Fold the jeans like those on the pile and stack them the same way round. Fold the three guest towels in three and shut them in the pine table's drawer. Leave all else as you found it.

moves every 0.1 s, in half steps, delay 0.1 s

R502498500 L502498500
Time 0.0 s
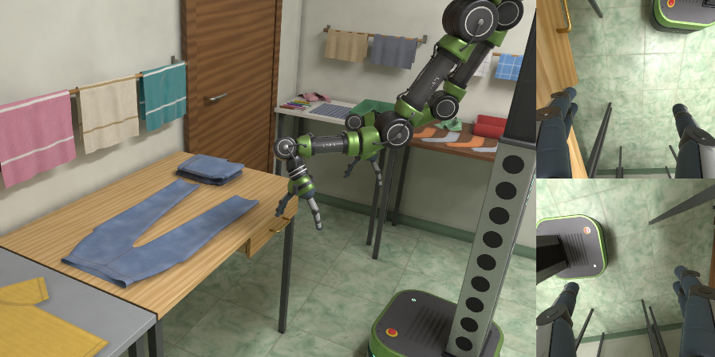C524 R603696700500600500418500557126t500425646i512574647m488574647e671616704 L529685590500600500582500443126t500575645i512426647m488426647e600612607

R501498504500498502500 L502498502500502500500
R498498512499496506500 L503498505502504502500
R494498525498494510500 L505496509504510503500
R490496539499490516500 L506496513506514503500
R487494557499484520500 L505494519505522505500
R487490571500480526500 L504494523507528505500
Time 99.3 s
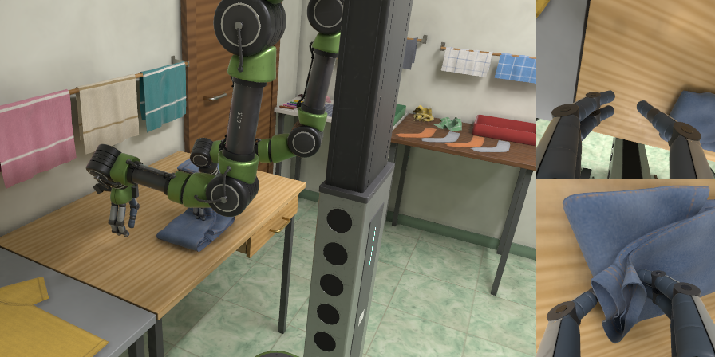C524 R450701618487596476455473415032t500474645i512522646m488524646e531619599 L404673546500600500525500597030t500524646i512477647m488477646e481620502

R498502492491500505500t500527488i500481493m500480492
R501502493493500504500i500481494m500482494
R501502493t500518492
hold
Ri500483494m500484494
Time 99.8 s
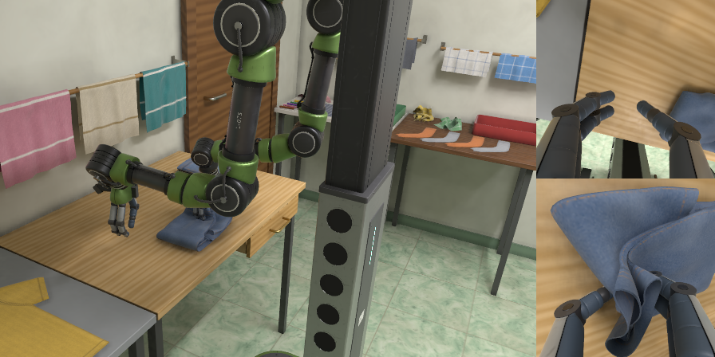C524 R449701616485594471456467417013t500486641i512517644m488516644e531619600 L404673546500600500525500597030t500524646i512477647m488477646e481620502

Rt500519491i500483494m500484494
R503504496
Ri500483494
Rm500484494
R503506496
Rt500520491
hold
R504504498
hold
Ri500482494m500483494
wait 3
Rt500521490m500483493
R503504496
R503500496
R502494495
R502486495502500499500
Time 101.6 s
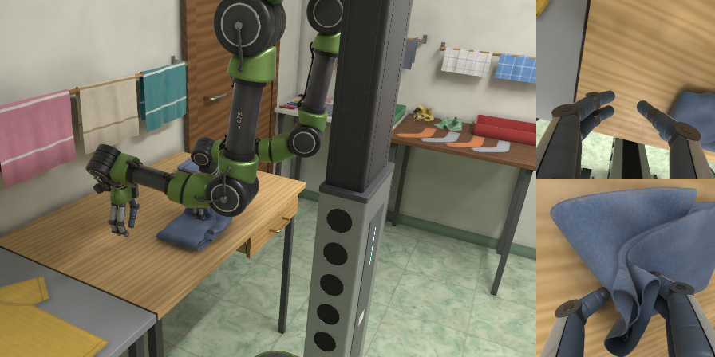C524 R449700616485594471456467417012t500486642i512516645m488515645e531619600 L404673546500600500525500597030t500524646i512477647m488477646e481620502

R499478494
R499470494504500498500i500482493
R496462493
R498454492504498498500
R495446491
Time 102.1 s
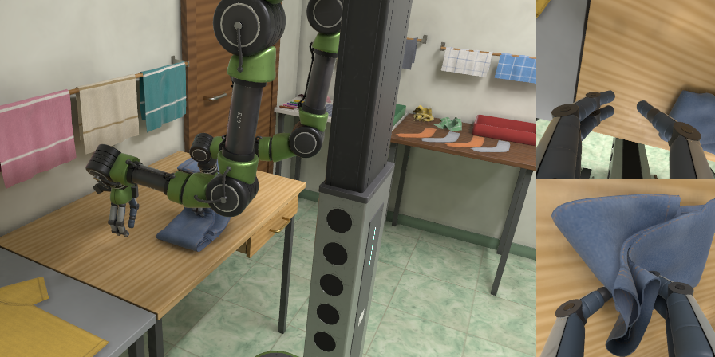C524 R448695615485595472456468416012t500486642i512515645m488515645e532620599 L404673546500600500525500597030t500524646i512477647m488477646e482620502

R494440492504500498500
R491436491504500498500
R490434489505498497500
R490432489507496496500
R488432490507494496500
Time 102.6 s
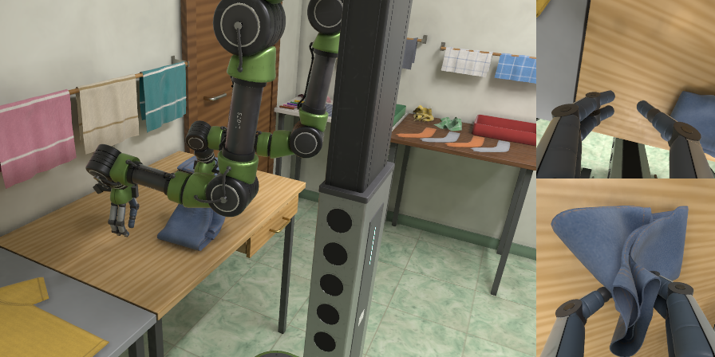C524 R447684613487596475456471415012t500486642i512515645m488515645e532620599 L404673546500600500525500597030t500524646i512477647m488477646e482620502

R486432491507494496500
R486432491505496497500
R486432494507496496500
R484432495507494496500
R485432497507488496500
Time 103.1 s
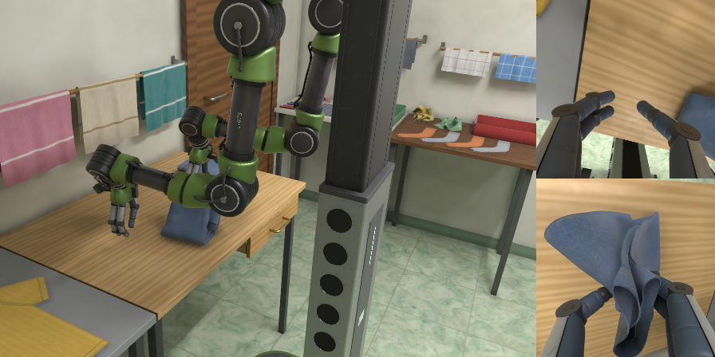C524 R444670612490597479458477412012t500486642i512515645m488515645e528619599 L404673546500600500525500597030t500524646i512477647m488477646e482620502

R484432499508482498500
R485432501508476498500
R484434504508472498500
R483434507510468497500
R482434509510466497500m500483493
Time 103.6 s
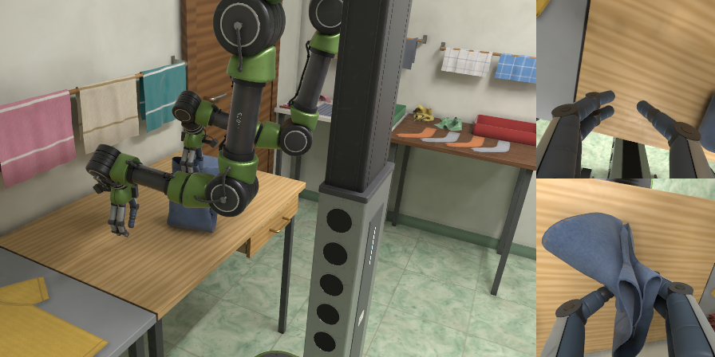C524 R440657612494598483471482406011t500486642i512515645m488515645e523618599 L404673546500600500525500597030t500524646i512477647m488477646e482620502

R483436511510466497500
R482440514510466497500
R485446515508466498500t500521490
R485454515506466499500m500483493
R487460514507466501500i500482492
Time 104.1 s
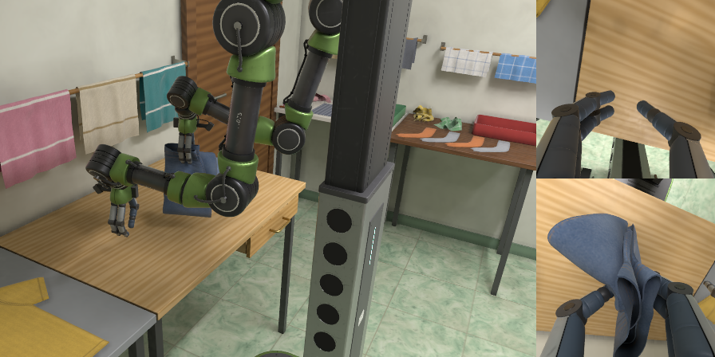C524 R437646615499599489493489401011t500487642i512515645m488515645e518617599 L404673546500600500525500597030t500524646i512477647m488477646e482620502

R487464514505464502500
R489468513505464502500m500482493
R489470513505464502500
R490472514507464501500
R490472514507464501500i500481492
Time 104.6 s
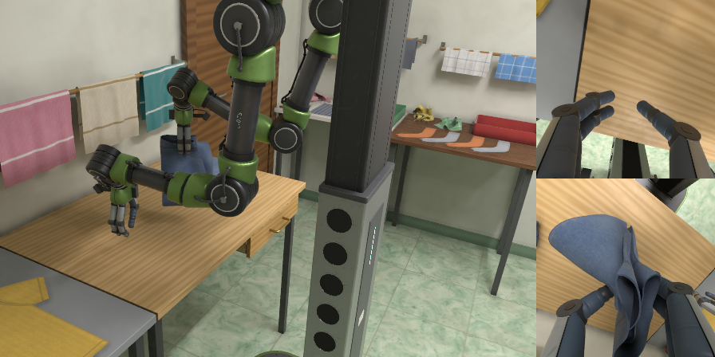C524 R434640617501600492517492402011t500487643i512515645m488514645e516617599 L404673546500600500525500597030t500524646i512477647m488477646e482620502

R489474513505464502500
R490476512505464502500
R492478511505464502500t500522489
R494480510504464503500
R493482508504464503500
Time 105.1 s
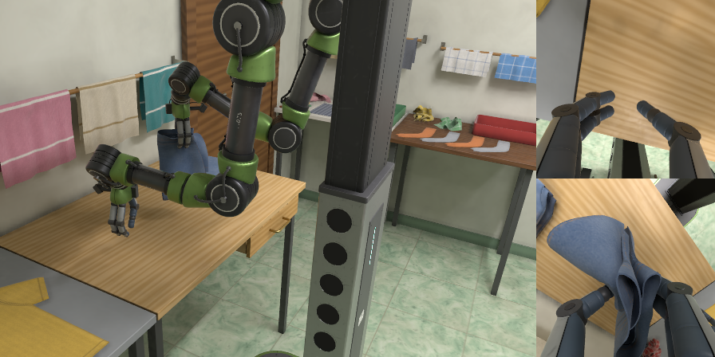C524 R431635620502600497541496409011t500486643i512515645m488514645e515616599 L404673546500600500525500597030t500524646i512477647m488477646e482620502

R495482507504466503500
R495484507503466501500
R495484507503466501500
R497486506501466502500
R498488505502468504500
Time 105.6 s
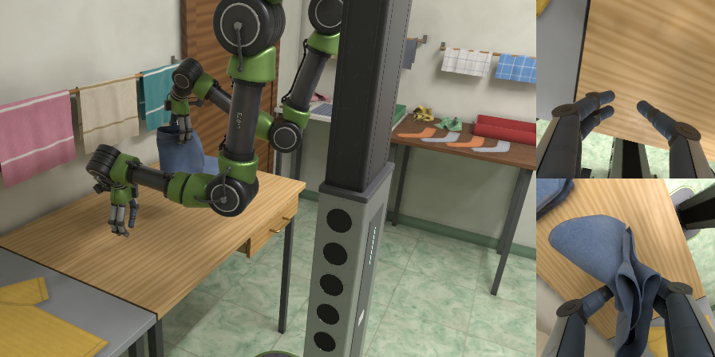C524 R430632622501600499561498421010t500487643i512515645m488514645e516617600 L404673546500600500525500597030t500524646i512477647m488477646e482620502

R499490503501472502500
R499490503501476502500
R499492503501478502500
R499492503501482502500
R501494502501486502500
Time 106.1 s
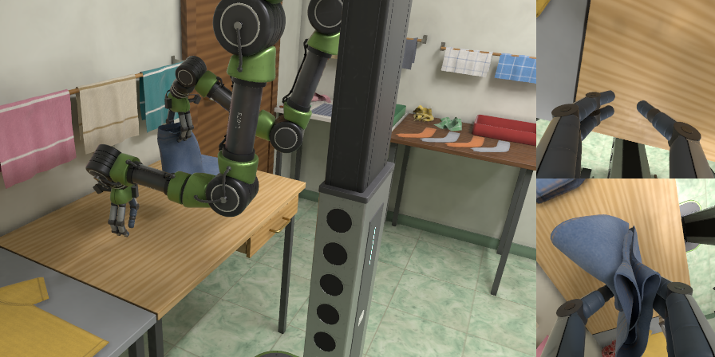C524 R429631623500600500574500433010t500487643i512515645m488514645e517617601 L404673546500600500525500597030t500524646i512477647m488477646e482620502

R502494499503490501500
R502496499503492501500
hold
hold
hold
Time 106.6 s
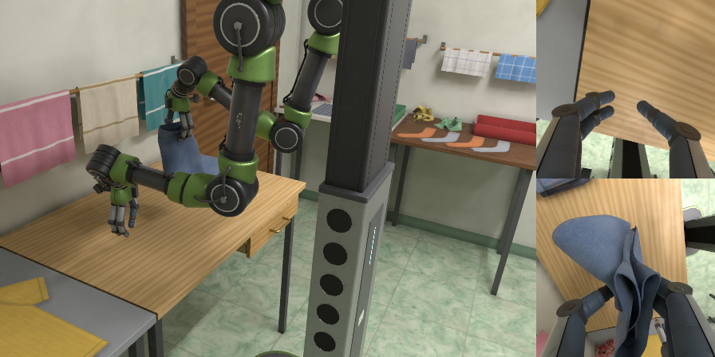C524 R429631623500600501578501438010t500487643i512515645m488514645e517617601 L404673546500600500525500597030t500524646i512477647m488477646e482620502

hold
hold
hold
hold
hold
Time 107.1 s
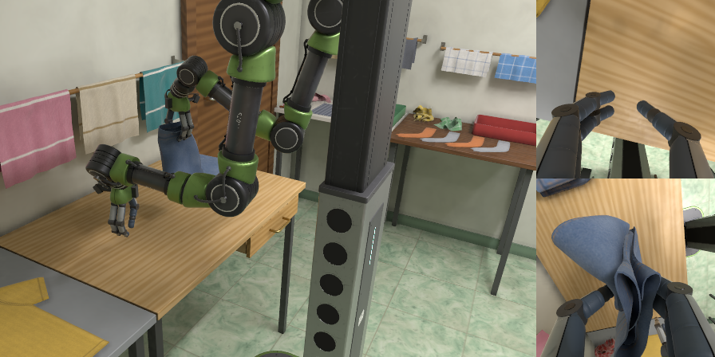C524 R429631623500600501578501438010t500487643i512515645m488514645e517617601 L404673546500600500525500597030t500524646i512477647m488477646e482620502

hold
hold
hold
hold
hold
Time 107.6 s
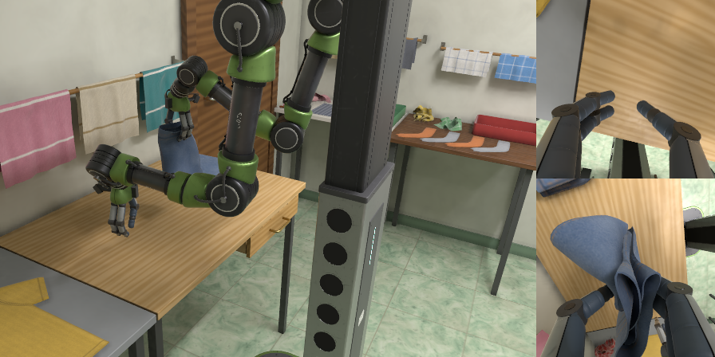C524 R429631623500600501578501438010t500487643i512514645m488514645e517617601 L404673546500600500525500597030t500524646i512477647m488477646e482620502

hold
hold
hold
hold
hold
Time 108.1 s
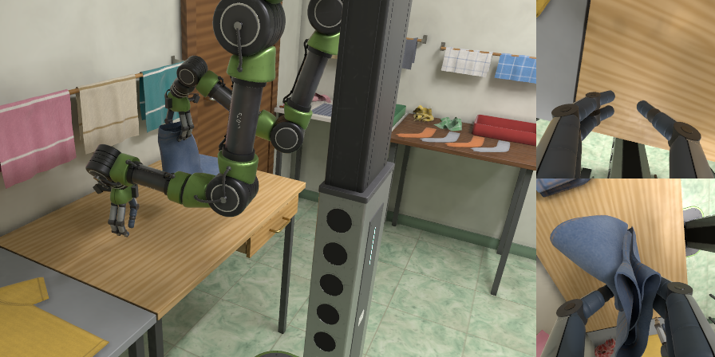C524 R429631623500600501578501438010t500487643i512514645m488514645e517617601 L404673546500600500525500597030t500524646i512477647m488477646e482620502

hold
hold
hold
hold
hold
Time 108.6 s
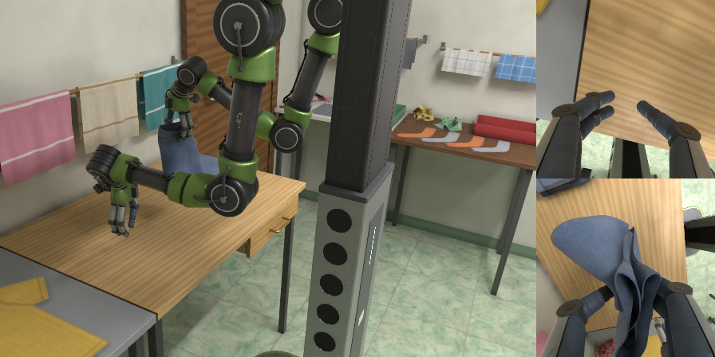C524 R429631623500600501578501438010t500487643i512515645m488514645e517617601 L404673546500600500525500597030t500524646i512477647m488477646e482620502

hold
hold
hold
hold
hold
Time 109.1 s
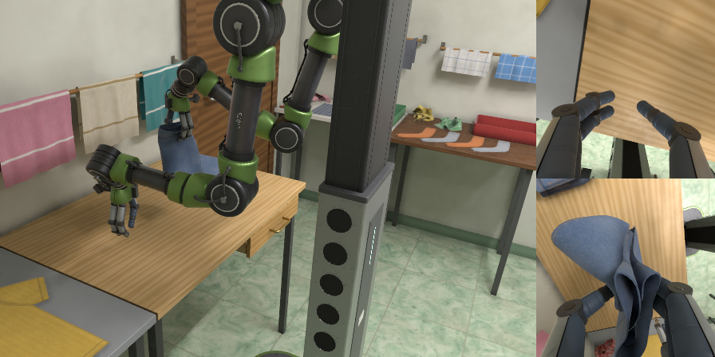C524 R429631623500600501578501438010t500487643i512514645m488514645e517617601 L404673546500600500525500597030t500524646i512477647m488477646e482620502

hold
hold
hold
hold
hold
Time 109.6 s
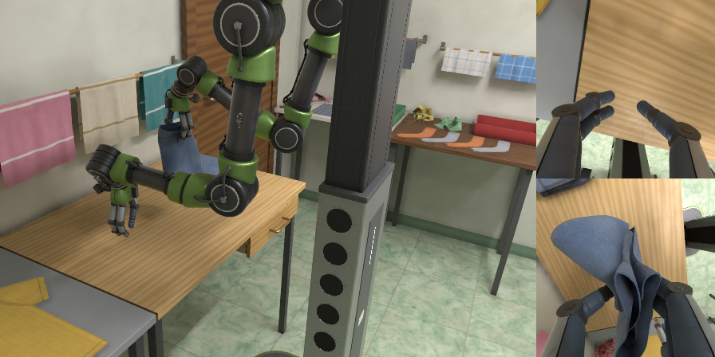C524 R429631623500600501578501438010t500487643i512515645m488514645e517617601 L404673546500600500525500597030t500524646i512477647m488477646e482620502

hold
hold
hold
hold
hold
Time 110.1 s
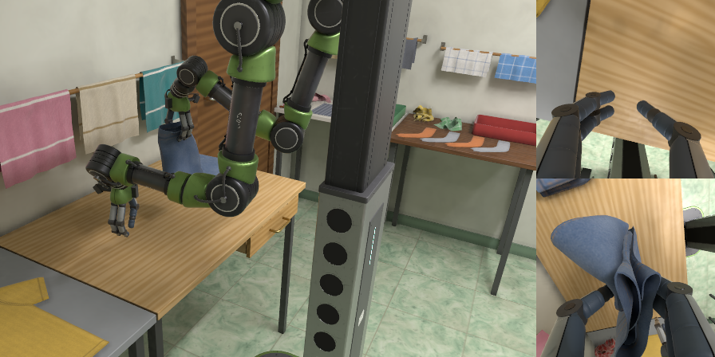C524 R429631623500600501578501438010t500487643i512515645m488514645e517617601 L404673546500600500525500597030t500524646i512477647m488477646e482620502

hold
B500499500
B500494500
B501485500
B501475500
B502465500
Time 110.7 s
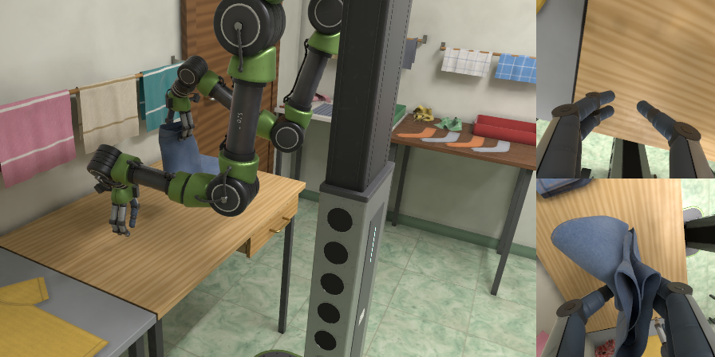C524 R429630624500600501578501438010t500487643i512515645m488514645e519617603 L404674547500600500525500597030t500524646i512477647m488477646e483620505

B502456500
B503448500
B503442500
B503438500
B503436501
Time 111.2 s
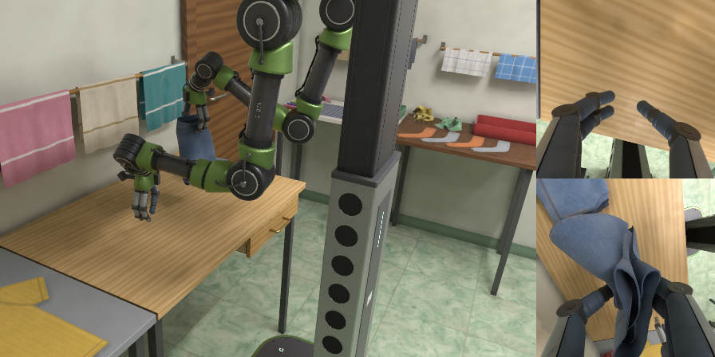C524 R440631648500600501578501438010t500487643i512515645m488514645e529617626 L415673571500600500525500597030t500524646i512477647m488477646e493620527

B503434501
B503434500
B503436500
B503439500
B503444500
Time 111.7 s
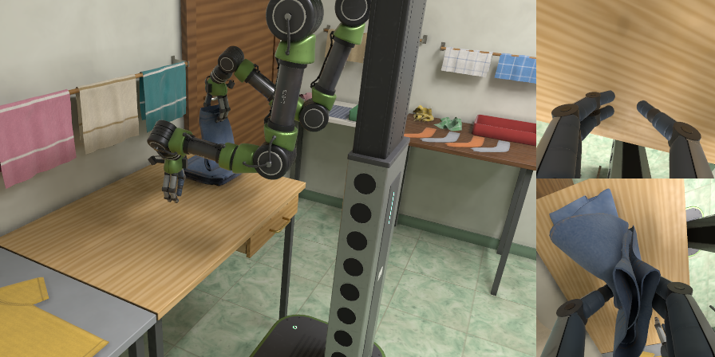C524 R455631680500600501578501438010t500487643i512514645m488514645e544617658 L430673603500600500525500597030t500524646i512477647m488477646e508620559

B503450500
B502458500
B501466500
B501476500
B501486500
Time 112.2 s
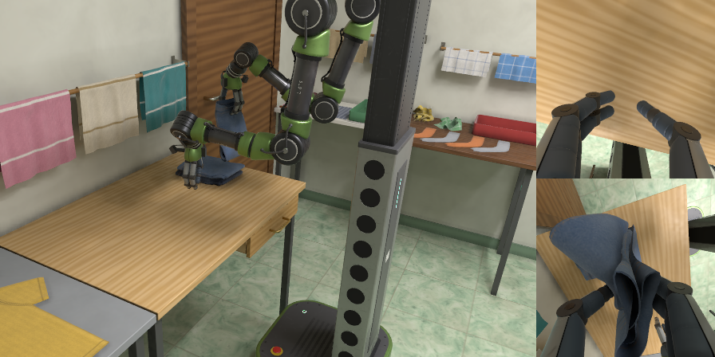C524 R466631704500600500578501438010t500487643i512514645m488514645e555617682 L441673627500600499525501597030t500524646i512477647m488477646e519620583

hold
hold
hold
hold
hold
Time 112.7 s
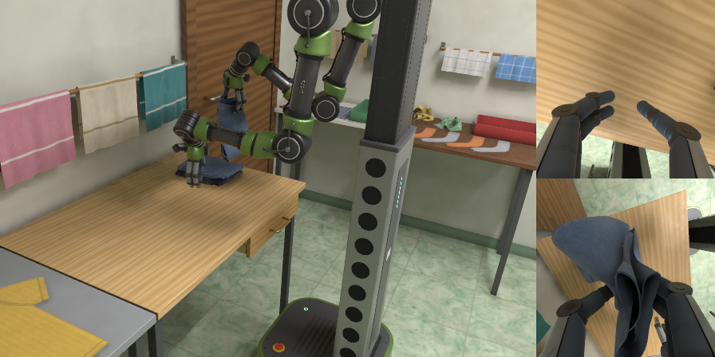C524 R467630706500600501578501438010t500487643i512514645m488514645e556617685 L442674629500600500525500597030t500524646i512477647m488477646e520620586

hold
hold
hold
hold
R501502497 L501504497
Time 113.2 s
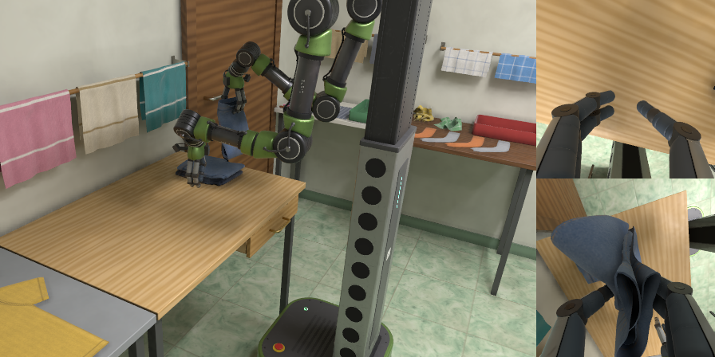C524 R467631707500600501578501438010t500487643i512514645m488514645e556617685 L443673630500600500525500597030t500524646i512477647m488477646e520620586

R502516499e498518501 L502518499e498518501
R502536499e498536501 L502536499e498536501
R503552501e500552500 L503552501e498552501
R503556501e500556500 L503558501e498556501
R502552499e498556501 L502554499e498556501
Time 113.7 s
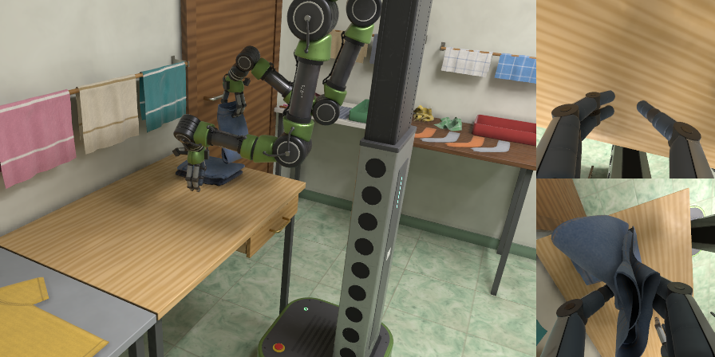C524 R467635707500600501578501438010t500487643i512514645m488514645e556621685 L442678630500600500525500597030t500524646i512477647m488477646e520624586

R502538499e494546501 L502540499e498548501
hold
hold
hold
hold
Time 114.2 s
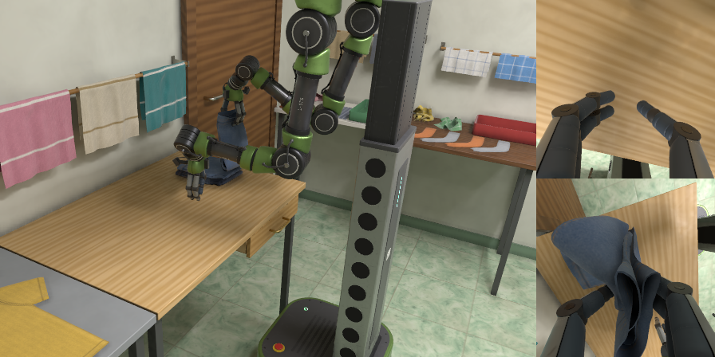C524 R467643707500600501578501438010t500487643i512514645m488514645e556629685 L442686630500600500525500597030t500524646i512477647m488477646e520632586

hold
hold
hold
R501500502500498500500
R497502504500496500500
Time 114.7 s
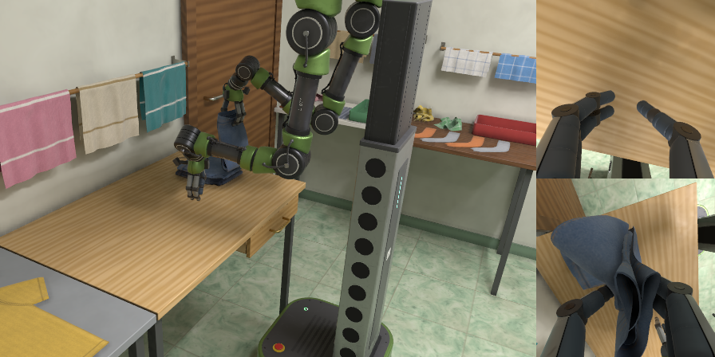C524 R467643707500600501578501438010t500487643i512514645m488514645e556629685 L442686630500600500525500597030t500524646i512477647m488477646e520632586

R492508506499494498500
R486512512499490498500
R481518515496488497500
R473522518496486497500
R469526518496488497500
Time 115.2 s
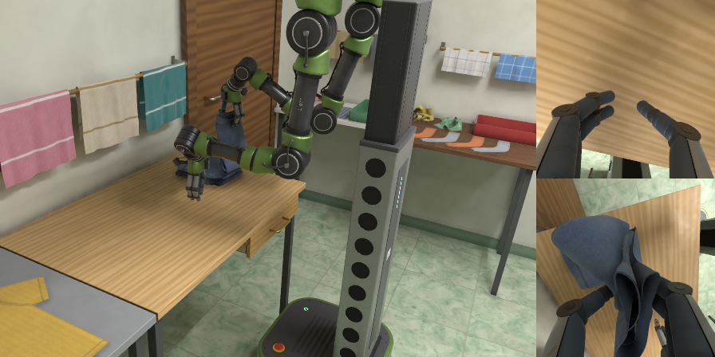C524 R465645708501600500581499441010t500487643i512514645m488514645e554629686 L442686630500600500525500597030t500524646i512477647m488477646e520632586

R463528519496490497500
R463528519498492496500
R461528520498492496500
R460528519498492496500
R462530518498494496500
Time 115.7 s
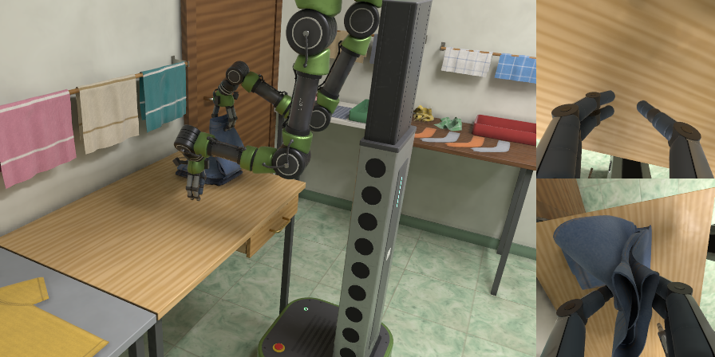C524 R458651712504600498585495447010t500487643i512514645m488514645e549627688 L442686630500600500525500597030t500524646i512477647m488477646e520632586

R462532518498496496500
R464532517498496496500
R464534517496496497500
R464534517496496497500
R465536516
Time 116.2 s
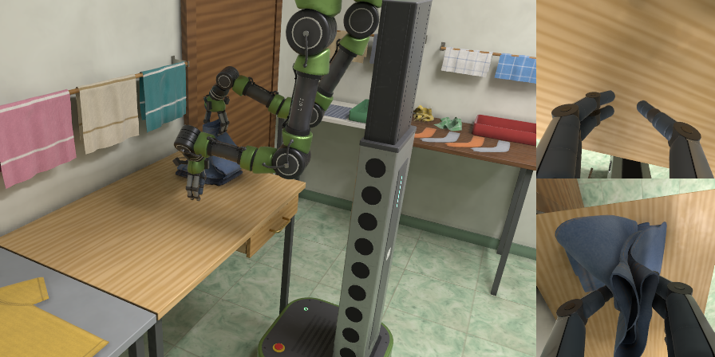C524 R450658716507600496586492450010t500487643i512514645m488514645e542624690 L442686630500600500525500597030t500524646i512477647m488477646e520632586

R466536513499496498500
R468538512499496498500
R468538512499496498500
R469540514498498496500
R469540514498498496500
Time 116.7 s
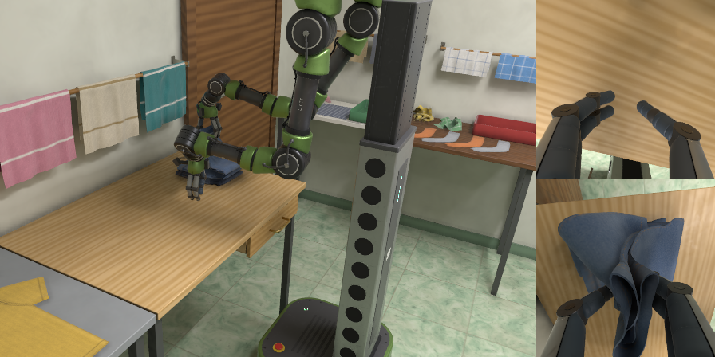C524 R442666718509599495587489452010t500487643i512514645m488514645e536621692 L442686630500600500525500597030t500524646i512477647m488477646e520632586

R471542513
R471542513499498498500
R472542510
R472540510500498500500
R475540508500498500500
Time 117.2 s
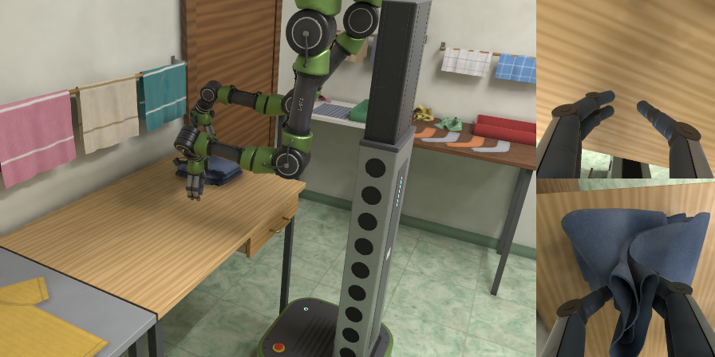C524 R436675721512599494587486453010t500487643i512514645m488514645e529617695 L442686630500600500525500597030t500524646i512477647m488477646e521632586

R478538509500498500500
R481534507499498498500
R486528507
R488520504
R493514504
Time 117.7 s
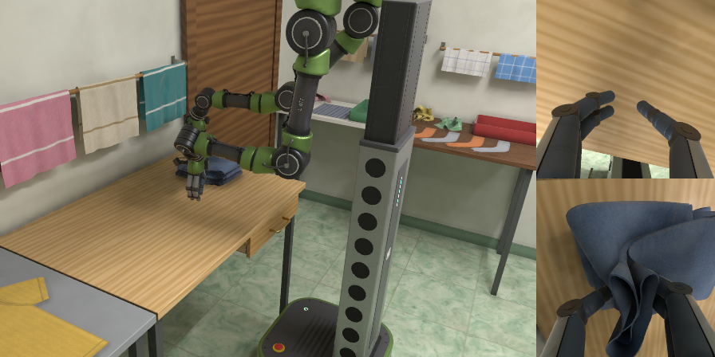C524 R431682723513599493588485454010t500487643i512515645m488514645e522612696 L442686630500600500525500597030t500524646i512477647m488477646e521632586

R495506503
R498502501
hold
hold
hold
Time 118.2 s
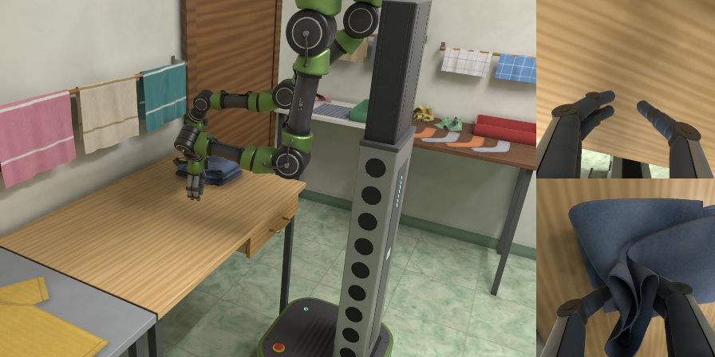C524 R430684723513599493588485454010t500487643i512515645m488514645e520610697 L442686630500600500525500597030t500524646i512477647m488477646e521632586

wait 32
R499504498
R495510498
R493514499499498503500
R492516497
R495514498
R496512497501500502500
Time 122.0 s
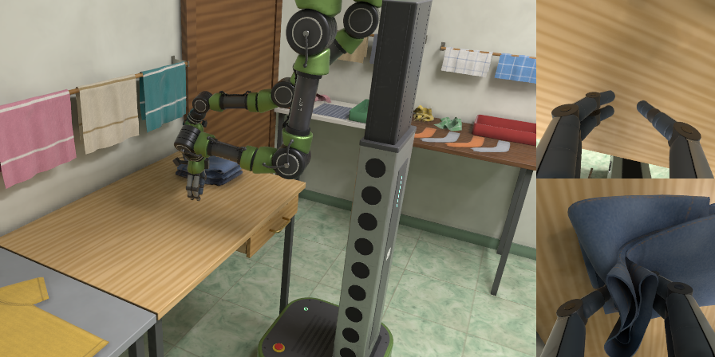C524 R429686723513599493588485454010t500487643i512515645m488514645e519609697 L442686630500600500525500597030t500524646i512477647m488477646e521632586

R496510497t500515493i500487495m500488496
R494508501502500504500t500501500i500498500m500499500
R492506502t500490503i500508502m500509502
R490506503501500506500
R491506505t500487501i500511501m500513501
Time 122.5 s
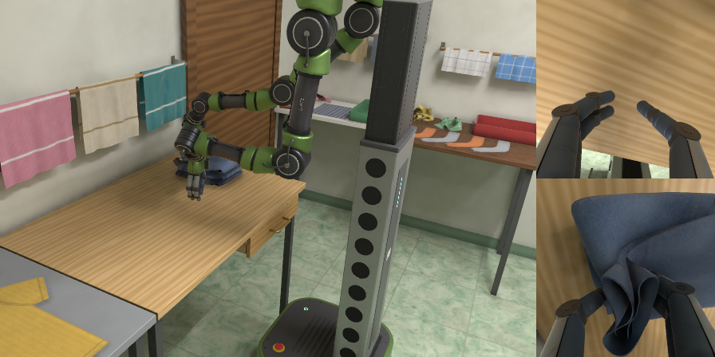C524 R427687723512599494588486454018t500482645i512518646m488517646e517607698 L443686630500600500525500597030t500524646i512477647m488477646e520632586

R493504504501500506500t500493500i500507501m500509501
R493504504503500505500t500489499i500511501m500513500
R491504505503500505500t500494499i500509501m500510500
R488502506503502505500t500495500i500512501m500513500
R486502507504502507500t500499500
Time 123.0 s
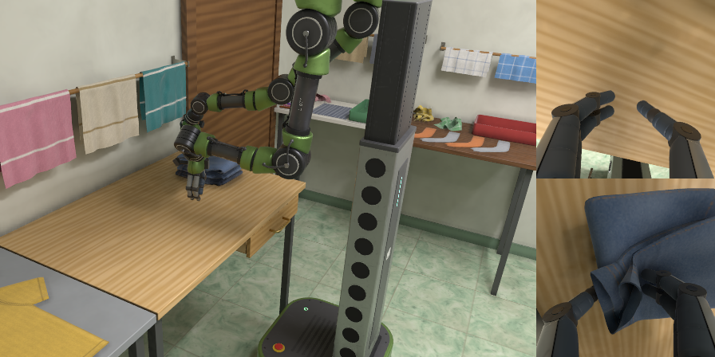C524 R424687725509599495588490455047t500467645i512531646m488531646e516606698 L442686630500600500525500597030t500524646i512477647m488477646e520632586

R482500509505500509500i500508500m500507500
R480502510505500509500i500504500m500503500
R477500512503500510500i500500501m500499500
R478500514503500510500i500496500m500497500
R476498515505500509500i500492500m500495500
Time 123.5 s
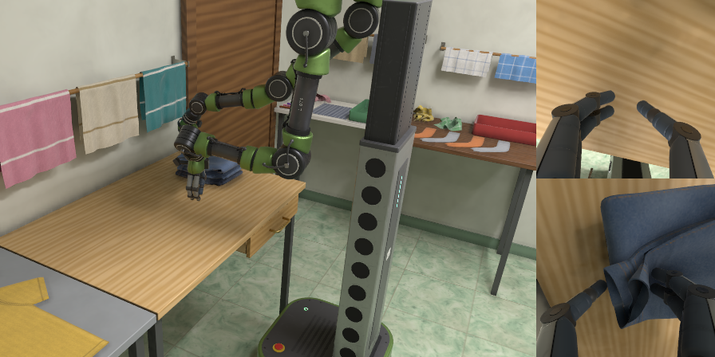C524 R420687727505600497589495454060t500465645i512544647m488542646e513603699 L442686629500600500525500597030t500524646i512477647m488477646e521632586

R478498514505500509500i500488500m500493500
R481492512i500485500m500492500
R489484508i500485499m500492500
R499470503502502504500i500486499m500493500
R508458498502506504500i500489499m500494500
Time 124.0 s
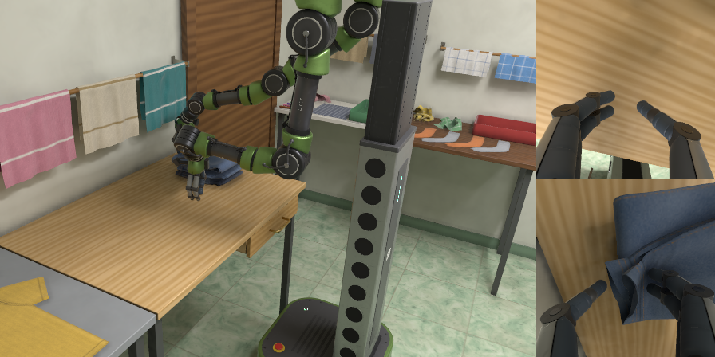C524 R416686729501600499589499454054t500465645i512537647m488535647e509599700 L442686629500600500525500597030t500524646i512477647m488477646e520632586

R521458496501508502500i500492499m500498500
R531460495501512502500i500495499m500501500
R548456497500518500500i500503500
R566448497500526500500i500506501m500502500
R585444503500534500500i500506501
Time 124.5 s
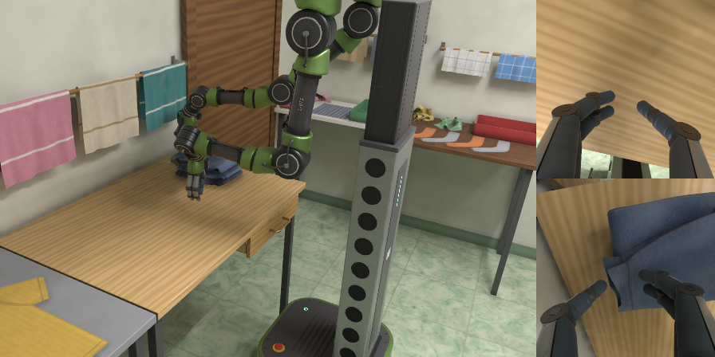C524 R419678729499600500586501448047t500465645i512527646m488532647e518608698 L442686630500600500525500597030t500524646i512477647m488477646e521632586

R600446506500542500500
R610454513499546498500i500502500
R615462517499548498500
R617468520499548498500
R619472526499548498500
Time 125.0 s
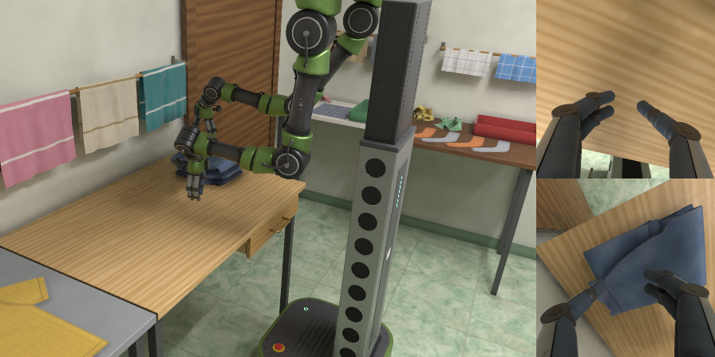C524 R438668730499600500569501427050t500465645i512533647m488533647e534620694 L442686630500600500525500597030t500524646i512477647m488477646e521632586

R619476530499548498500
R620478535499548498500
R619482537499546498500
R617484543501546497500
R616488546501544497500
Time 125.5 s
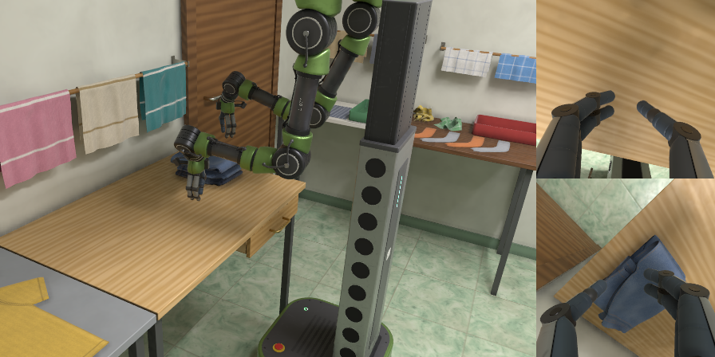C524 R461663736499600499542500409050t500465645i512533647m488533647e549627692 L442686630500600500525500597030t500524646i512477647m488477646e520632586

R614490549501542497500
R607492550500540500500
R598494546500536500500
R578496538500528500500
R557498527501520497500
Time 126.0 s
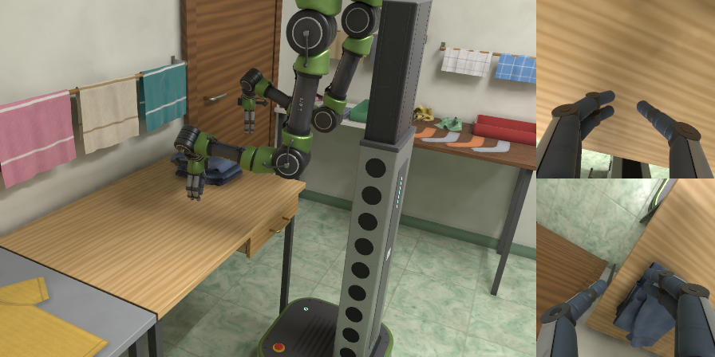C524 R483661746499600500514500401050t500465645i512533647m488533647e560630691 L442686630500600500525500597030t500524646i512477647m488477646e520632586

R533498516
hold
R507500501500502500500
hold
L502498499
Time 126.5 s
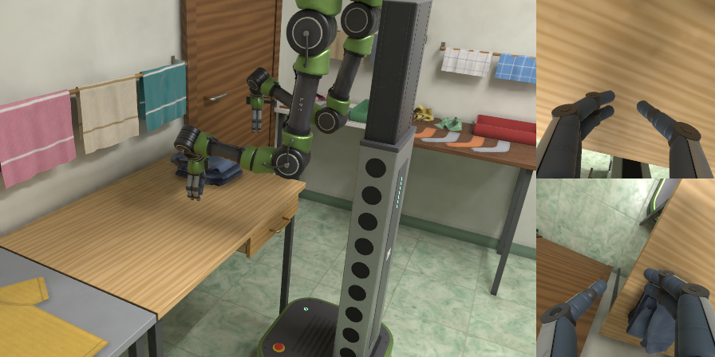C524 R490661749500600500505500400050t500465645i512533647m488533647e563631691 L442686630500600500525500597030t500524646i512477647m488477646e520632586

R502498499
Rt500496500i500505500m500505500 Lt500504500i500496500m500496500
R498498501501502502500 L499500498498500501500t500512500i500488500m500488500
R495500503502504504500t500496500 L496502497496500502500t500514500i500486500m500486500
R491500505504506507500 L494504497496500505500i500489500m500489500
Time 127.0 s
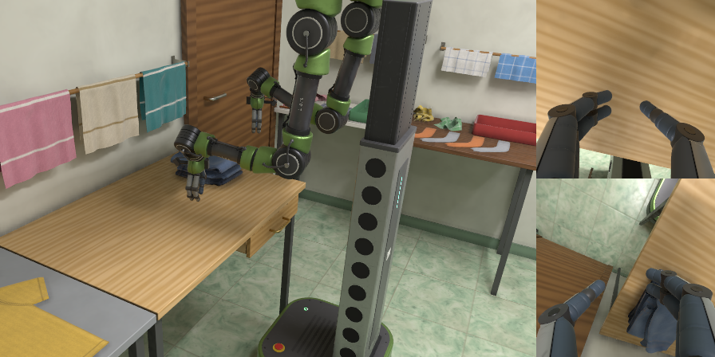C524 R490661749499600500505500400057t500462645i512537647m488536647e563631691 L442686630500600499525501597043t500531646i512471647m488471647e520632586

R488500506506510511500 L490506494492498506500
R484500508506512512500 L487506493491498509500
R478500509507516517500 L482508491489498510500
R472500512508518520500 L479508490486498512500
R467498515510520524500 L474510489483498515500
